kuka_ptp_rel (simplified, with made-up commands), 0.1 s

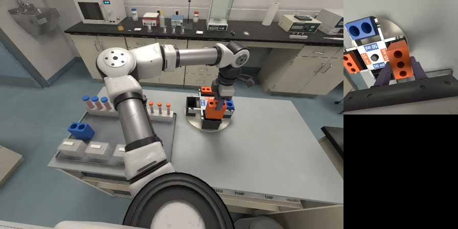R joints -36 109 88 107 72 86 18, 689 -154 183, 0 0 -100, -100 -4 0, 46. Torso joints 673. Base. Head 6 50. Camera 247 8 610, 64 7 -77, 11 -99 0

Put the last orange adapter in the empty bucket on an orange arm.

PTP_REL {A1 -0.03, A2 -0.15, A3 0.19, A4 0.13, A5 0.21, A6 -0.17, A7 -0.04}
GRIP(35.8)
